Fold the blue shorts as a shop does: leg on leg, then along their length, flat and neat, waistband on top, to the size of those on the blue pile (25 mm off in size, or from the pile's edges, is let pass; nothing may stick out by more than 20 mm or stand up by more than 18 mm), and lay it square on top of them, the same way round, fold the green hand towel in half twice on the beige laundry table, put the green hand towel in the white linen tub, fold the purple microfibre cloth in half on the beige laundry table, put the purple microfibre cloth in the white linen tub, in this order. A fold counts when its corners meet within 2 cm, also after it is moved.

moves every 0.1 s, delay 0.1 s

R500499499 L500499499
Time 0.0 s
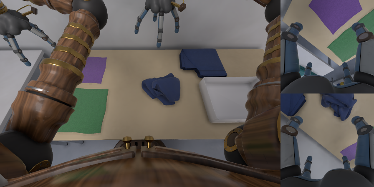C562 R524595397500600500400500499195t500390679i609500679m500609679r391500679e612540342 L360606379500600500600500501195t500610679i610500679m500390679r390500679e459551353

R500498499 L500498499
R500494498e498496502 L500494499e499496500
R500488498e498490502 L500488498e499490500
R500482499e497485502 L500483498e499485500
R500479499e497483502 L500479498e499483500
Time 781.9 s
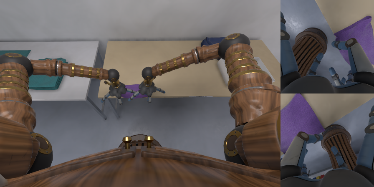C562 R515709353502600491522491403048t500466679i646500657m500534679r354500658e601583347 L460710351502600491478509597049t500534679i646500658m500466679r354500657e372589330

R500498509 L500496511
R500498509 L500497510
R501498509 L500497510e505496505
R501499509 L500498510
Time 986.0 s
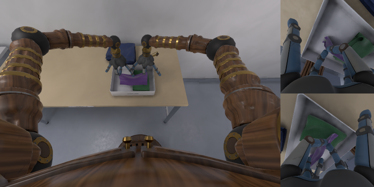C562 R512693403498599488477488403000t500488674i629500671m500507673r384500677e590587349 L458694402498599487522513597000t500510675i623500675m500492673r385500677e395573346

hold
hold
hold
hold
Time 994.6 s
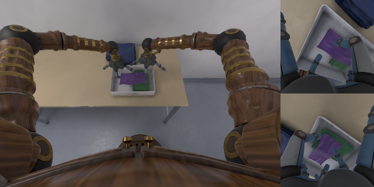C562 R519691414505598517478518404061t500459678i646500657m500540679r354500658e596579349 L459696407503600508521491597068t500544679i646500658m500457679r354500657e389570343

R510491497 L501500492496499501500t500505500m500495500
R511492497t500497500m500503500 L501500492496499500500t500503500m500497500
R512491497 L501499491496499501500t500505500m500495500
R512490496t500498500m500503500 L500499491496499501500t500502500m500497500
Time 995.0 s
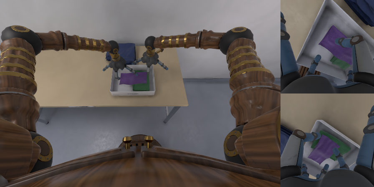C562 R523687413505598517478518404067t500456678i646500657m500543679r354500658e600577348 L459696403502600502519497598078t500549679i646500658m500452679r354500657e389571344

R512490496 L501500492495499501500t500505500m500494500
R512491496t500497500m500503500 L500500492495499501500t500502500m500497500e509504504
R512491495 L501500492495499501500t500505500m500495500
R512491495t500497500m500503500 L500501492495499501500t500503500m500497500
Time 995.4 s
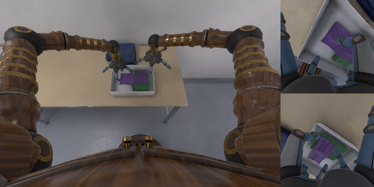C562 R528684412505598517478518404073t500454678i646500657m500546679r354500658e606574346 L459696400500600495518505598088t500554679i646500658m500447679r354500657e391572344

R512490494e509492497 L501501491495499501500t500505500m500494500
R513490494t500498500m500503500 L500501492495499501500t500502500m500497500
R512490494 L500501492495500500500t500505500m500495500
R512490494t500497500m500503500 L500501492495499500500t500503500m500497500
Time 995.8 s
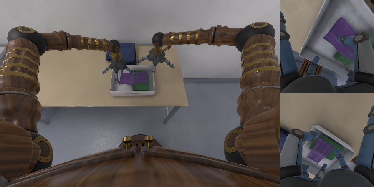C562 R534679410505598517478518404079t500451679i646500657m500549679r354500658e611570344 L459696397499599488516512598097t500558679i646500658m500441679r354500657e392573345

R511490493 L500501492495499501500t500506500m500494500
R511491493t500497500m500503500 L501501493495499501500t500502500m500497500
R511491493 L501501493495499501500t500505500m500495500
R511491493t500497500m500503500 L501501493495499501500t500503500m500497500e510505503
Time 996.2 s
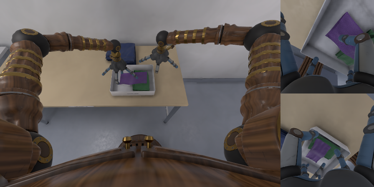C562 R539675407505598517478518404085t500447679i646500657m500552679r354500658e616567341 L459697393498598480515520597107t500563679i646500658m500437679r354500657e394575345

R511491493t500498500 L500501493495499501500t500506500m500494500e510505503
R510492493t500497500m500503500 L500501493495499501500t500502500m500497500e509507502
R510493493 L500501493495499500500t500505500m500494500e508509502
R509493492t500498500m500503500 L500501494495499500500t500502500m500497500
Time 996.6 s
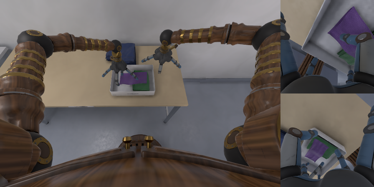C562 R543672404505598517478518404091t500444679i646500657m500555679r354500658e621564338 L459698390497596472513528595117t500568679i646500658m500432679r354500657e396577346

R508493493m500502500 L500501495495499501500t500506500m500494500
R508493494t500497500m500503500 L500501495496499501500t500503500m500498500
R507493494t500498500m500502500 L500501494496499501500t500506500m500495500
R506494494t500497500m500503500 L499501495495499500500t500502500m500497500
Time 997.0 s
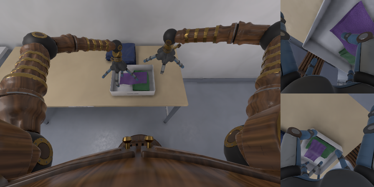C562 R547669402505598517478518404097t500442679i646500657m500558679r354500658e625562335 L459699388497594465511535593127t500573679i646500658m500427679r354500657e399579347

R505495495m500502500 L500501495495500500500t500505500m500494500
R504496495t500497500m500503500 L499501495496499501500t500502500m500497500
Re499498501 L499500495496499501500t500506500m500494500
Rt500497500m500503500 L499501496496499500500t500502500m500497500
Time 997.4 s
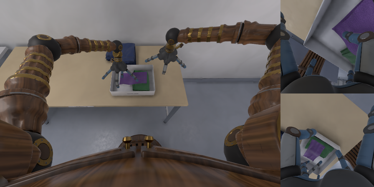C562 R550667400505598517478518404102t500439679i646500657m500561679r354500658e628561333 L459700386497591459510541591137t500578679i646500658m500422679r354500657e401582347

L500501495496500500500t500506500m500494500
Rt500497500m500503500 L499501495497499500500t500502500m500498500
L499501495t500506500m500494500
Rt500498500m500503500 L498502495t500501500m500498500
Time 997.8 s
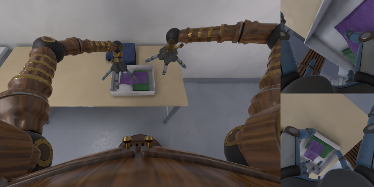C562 R550667400505598517478518404108t500436679i646500657m500564679r354500658e628560333 L459700384497588453508547588147t500583679i646500658m500417679r354500657e403584347

Rt500498500 L499503494t500506500m500494500
Rt500497500m500503500 L499502494500499500500t500501500m500499500
L499502495t500506500m500494500
Rt500498500m500503500 L499502495t500501500m500498500e504501501
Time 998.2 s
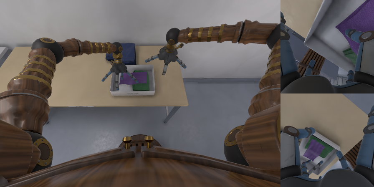C562 R550667400505598517478518404114t500433678i646500657m500567679r354500658e628560334 L458701382497588453508547588156t500588679i646500658m500412679r354500657e401585347

Rt500498500 L499501495t500506500m500493500
L499500496500499500500
L499500497
hold
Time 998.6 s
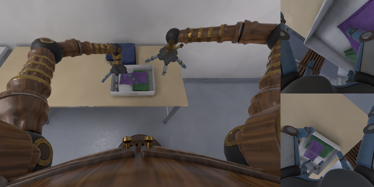C562 R550667400505598517478518404118t500431678i646500657m500569679r354500658e628560334 L458703381498588453507547588168t500593679i646500658m500406679r354500657e401585346

hold
R500499499 L500500499
L500502498
L500502498
L499502498
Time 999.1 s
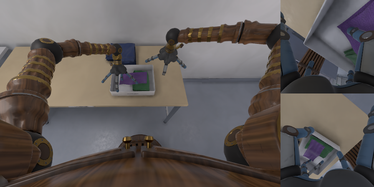C562 R550667400505598517478518404119t500430678i646500657m500569679r354500658e628560334 L458703381498588453506547588170t500594679i646500658m500405679r354500657e401586346

L499503498
L499503498
L499503498
L498502498
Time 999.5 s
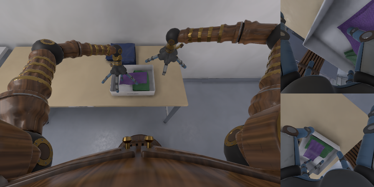C562 R550667400505598517478518404119t500430678i646500657m500569679r354500658e628560334 L458705380498588453506547588170t500594679i646500658m500405679r354500657e401587346

L498502497
L498502497
L498502497
L498502497
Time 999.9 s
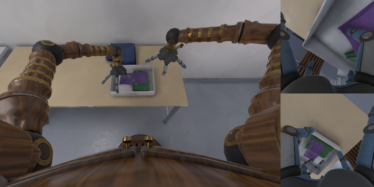C562 R550667400505598517478518404119t500430678i646500657m500569679r354500658e628560334 L457706380498588453506547588170t500594679i646500658m500405679r354500657e401587346

L498502496
L497501496
L497501496
L497500496
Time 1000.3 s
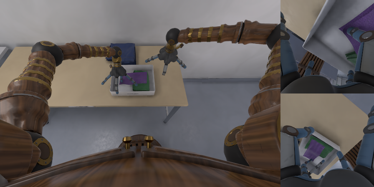C562 R550667400505598517478518404119t500430678i646500657m500569679r354500658e628560334 L456707379498588453506547588170t500594679i646500658m500405679r354500657e400588345

L497500496
L497500496
L498500496
L498500496
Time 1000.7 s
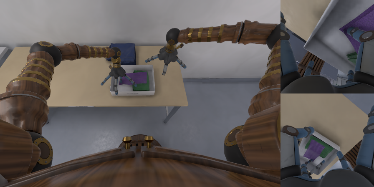C562 R550667400505598517478518404119t500430678i646500657m500569679r354500658e628560334 L455708377498588453507547588170t500594679i646500658m500405679r354500657e398588345

L498500496t500501500
L497500496
hold
L498501497
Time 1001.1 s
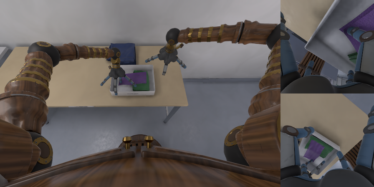C562 R550667400505598517478518404119t500430678i646500657m500569679r354500658e628560334 L454708376498589453507547588170t500595679i646500658m500405679r354500657e396588344

hold
hold
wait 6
L499499498
L499498498
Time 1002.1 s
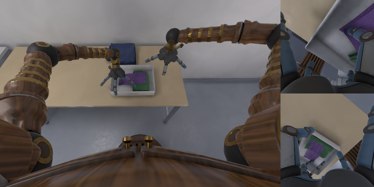C562 R550667400505598517478518404119t500430678i646500657m500569679r354500658e628560334 L454708376498589454507546588170t500595679i646500658m500405679r354500657e396588344

L499497499e505499502
L499497499t500499500
L499497499
L499497498
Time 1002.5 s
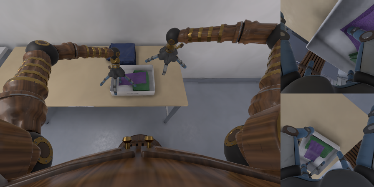C562 R550667400505598517478518404119t500430678i646500657m500569679r354500658e628560334 L454707376498588453507547588170t500595679i646500658m500405679r354500657e396586344

L499498498
L498499497
L498499497
L497498497
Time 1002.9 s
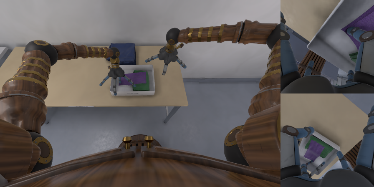C562 R550667400505598517478518404119t500430678i646500657m500569679r354500658e628560334 L453706375498588453506547588170t500595679i646500658m500405679r354500657e395586344

L497499496
L497499496
L498499496
L498500497
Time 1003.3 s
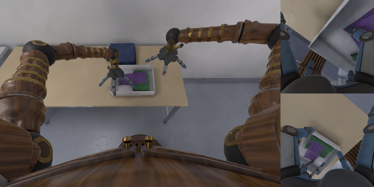C562 R550667400505598517478518404119t500430678i646500657m500569679r354500658e628560334 L452706374498588453506547588170t500595679i646500658m500405679r354500657e394586343

L497500496
L497500496
L498500497
L498501497
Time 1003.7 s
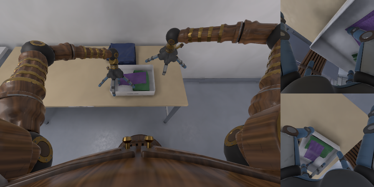C562 R550667400505598517478518404119t500430678i646500657m500569679r354500658e628560334 L451706373498588453506547588170t500595679i646500658m500405679r354500657e393586343

L498501497
L498501497
L498501498
L499501498
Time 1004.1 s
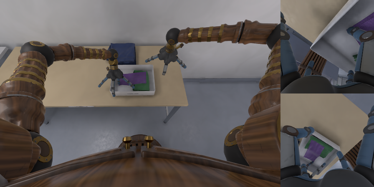C562 R550667400505598517478518404119t500430678i646500657m500569679r354500658e628560334 L451707372498588453506547588170t500595679i646500658m500405679r354500657e392586342

L499501498
L499501498
L499501498
Lt500501500
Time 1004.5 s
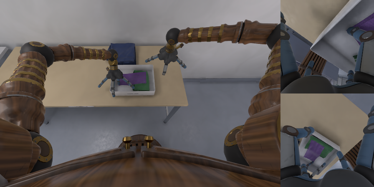C562 R550667400505598517478518404119t500430678i646500657m500569679r354500658e628560334 L450707372498588453507547588170t500594679i646500658m500405679r354500657e392586342

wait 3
L500502499
hold
L499502498
Lt500502500
Lt500503500
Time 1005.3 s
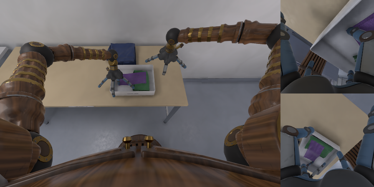C562 R550667400505598517478518404119t500430678i646500657m500569679r354500658e628560334 L450708372498589454507546589169t500593679i646500658m500405679r354500657e391586342

hold
hold
hold
Lt500504500
Lt500504499
hold
Lt500504499
hold
Lt500504500
Lt500505500
hold
hold
Lt500505499
hold
hold
hold
Lt500505499
hold
hold
Lt500505499
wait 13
Lt500505500
hold
hold
hold
hold
Lt500505499
hold
hold
hold
hold
hold
hold
Lt500505499
hold
hold
hold
Lt500505499
hold
hold
hold
Lt500505499
hold
hold
hold
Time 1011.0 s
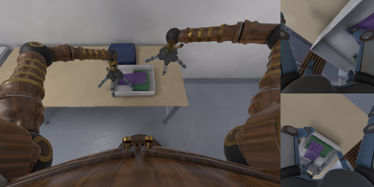C562 R550667400505598517478518404119t500430678i646500657m500569679r354500658e628560334 L450708372498589454507546589170t500595679i646500658m500405679r354500657e391586342

hold
hold
hold
hold
hold
hold
hold
hold
hold
hold
hold
hold
Lt500504500
hold
hold
hold
hold
Lt500504499
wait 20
Lt500504500
hold
hold
hold
L500502498
hold
hold
L500501498t500504499
L500500498
L500499498
L500497499
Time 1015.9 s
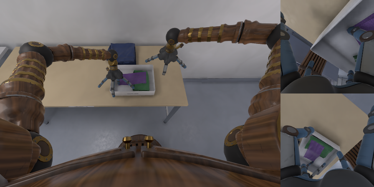C562 R550667400505598517478518404119t500430678i646500657m500569679r354500658e628560334 L450707372498589454507546589171t500596679i646500658m500405679r354500657e391586342

L501496500t500502500e508499504
L501495500
L501494500t500497501
L501493501
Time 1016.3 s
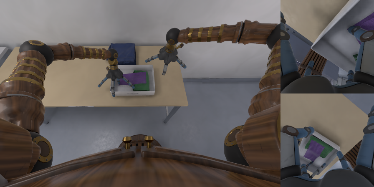C562 R550667400505598517478518404119t500430678i646500657m500569679r354500658e628560334 L450706372498588453506547588174t500598679i646500658m500405679r354500657e392585343

L501493502t500497500
L502493503
L502493504
L503493505
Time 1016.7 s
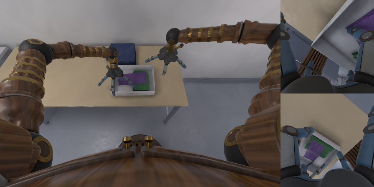C562 R550667400505598517478518404119t500430678i646500657m500569679r354500658e628560334 L451703374498588453506547588170t500595679i646500658m500405679r354500657e392584343

L503493505
L503493504
L502495503
L502496502
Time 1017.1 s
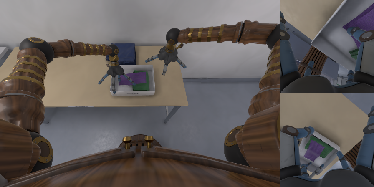C562 R550667400505598517478518404119t500430678i646500657m500569679r354500658e628560334 L453700376498588453506547588170t500595679i646500658m500405679r354500657e393583344

hold
L500499500
hold
hold
L499498500502500500500t500499500m500501499
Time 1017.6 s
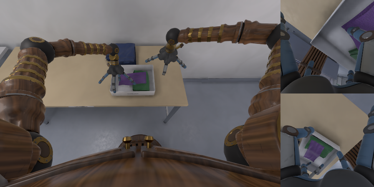C562 R550667400505598517478518404119t500430678i646500657m500569679r354500658e628560334 L453700377498588453506547588170t500595679i646500658m500405679r354500657e394583344

L499496501503500500500t500497501i499500501m500504501r501500501
L500495502504500500500t500499500i501500500m500501500r499500500
L500494503505500500500t500498500i499500500m500504500r500500501e499493501
L499494503505500500500t500494501i496500503m500511501r505500504e499492501
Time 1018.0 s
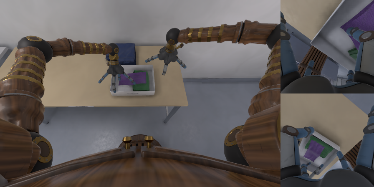C562 R550667400505598517478518404119t500430678i646500657m500569679r354500658e628560334 L453699378498590456507544590166t500593679i646500658m500407679r354500658e393581344

L499495503505500499500t500499500i500500499m500499500r501500500e497494500
L500495503505500499500t500496500i503500497m500504500r499500499
L500494504505499500500t500501499i507500494m500497499r494500495
L500494504506499500500t500500499i506500495m500502500
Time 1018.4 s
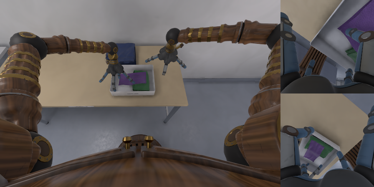C562 R550667400505598517478518404119t500430678i646500657m500569679r354500658e628560334 L453697380498593463507537593158t500589679i640500663m500412680r360500663e390576343

L499494505506500499500m500498500r495500496
L499494505506500499500i503500497r498500498
L499495505507500500500t500499500
L500496505507500500500t500495501i500500499m500505500r500500499
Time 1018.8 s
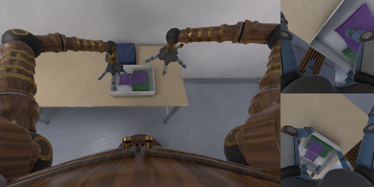C562 R550667400505598517478518404119t500430678i646500657m500569679r354500658e628560334 L453695383499596472506528596158t500589678i645500659m500412680r355500659e387573342

L499496506507499499500t500498500i502500498m500500499r498500498
L499497506507499499500t500497500m500502500
L499497506507500500500t500493500i501500499m500508500r499500499e498493499
L499498506508500500500t500501500i504500496m500502500r497500497e499493500
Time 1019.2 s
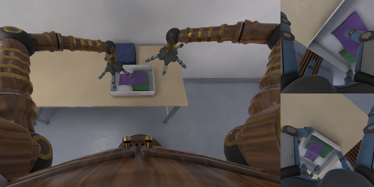C562 R550667400505598517478518404119t500430678i646500657m500569679r354500658e628560334 L453693386500598482506518598153t500586679i642500661m500413679r358500661e384570341

L500499506508500500500t500497500i502500498m500508500r498500498e498496499
L500500507507500500500t500502500i505500496m500497500r495500496e500498500
L499499508508500499500t500499500m500498500
L498499508508499499500t500501500
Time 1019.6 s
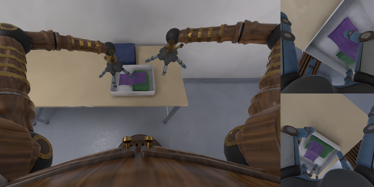C562 R550667400505598517478518404119t500430678i646500657m500569679r354500658e628560334 L453694390500600493506507600144t500583679i641500662m500419679r358500661e383567341

L498499507508499500500t500499500m500500499
L499500507508500500500t500496500i501500499m500505500r501500500
L499500508508500499500t500498500i502500498m500501500r500500499
L499500508508500500500t500497500m500504500r500500499
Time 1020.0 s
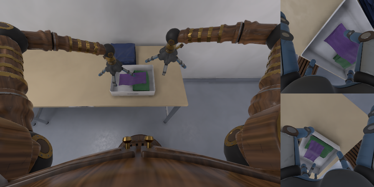C562 R550667400505598517478518404119t500430678i646500657m500569679r354500658e628560334 L453694395501600505505495600144t500582679i644500660m500418679r355500658e381565340

L499500507508500500500t500501500m500500499r498500499e500499500
L499500506508499500500t500499500i502500498m500505500r499500500e500500500
L498500506508499500500t500501500i504500496m500499500e500501500
L498501506507500499500
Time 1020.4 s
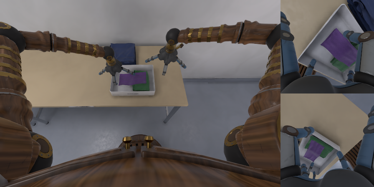C562 R550667400505598517478518404119t500430678i646500657m500569679r354500658e628560334 L452694399501599517505483598140t500581679i643500661m500421679r353500657e380564339

L499502505507500499500
L499505505508500500500
L499506505508500500500m500499500
L498507504507499500500
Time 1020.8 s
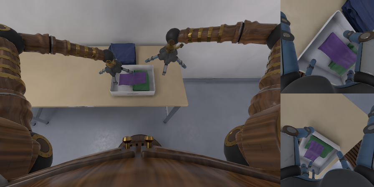C562 R550667400505598517478518404119t500430678i646500657m500569679r354500658e628560334 L452695402502596528504472596141t500581679i643500661m500420679r354500658e378566338

L498507502507499500500
L499507501507500500500
L500507500506500500500
L499506499506500500500
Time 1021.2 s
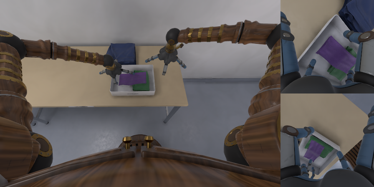C562 R550667400505598517478518404119t500430678i646500657m500569679r354500658e628560334 L451699404502593538503462593142t500581679i643500661m500420679r354500658e376571336

L499506499506500499500
L500506498506500499500
L500506498505500500500
L499506498505500500500
